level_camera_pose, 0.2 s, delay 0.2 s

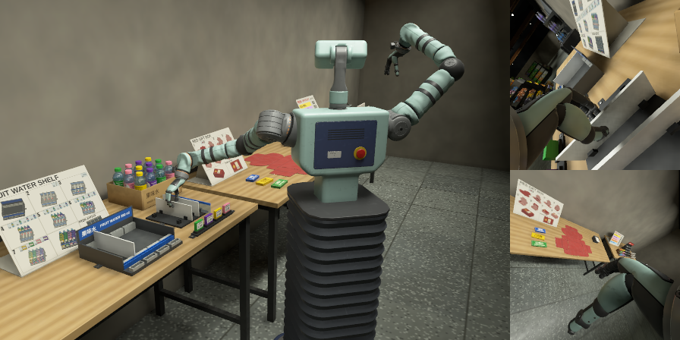R 630 148 1957, 0 100 0, -19 0 98, 81, tips 13 -10 103, 18 89 104, 3 90 105. L -363 700 1720, 1 100 0, 48 0 88, 18, tips 13 -23 104, 17 -55 105, 4 -53 105. Base. Camera 759, 0 30 95, 100 0 0
R658537739500600500481500598081t500500500i500500500m500500500 L409675680501600500548500588018t500500500i500500500m500500500 B500500500

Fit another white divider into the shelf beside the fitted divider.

R657537739 L409677680501600500548500588007t500496500i500508500m500508500
